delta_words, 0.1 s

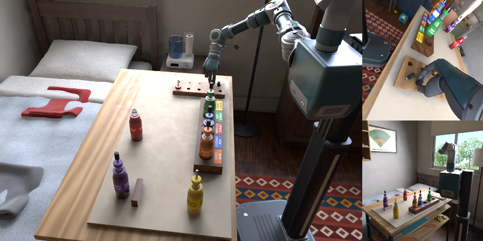R 182 869 1416, 0 100 0, -32 0 -95, 11, tips 15 33 124, 23 59 126, 7 60 125, -10 41 66, -22 39 60. Base. Camera 934, 1 63 78, 100 -2 0

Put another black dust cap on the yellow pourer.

R down 1 close 4t500503500i500498500m500498500r500500500l500500500 B500500500
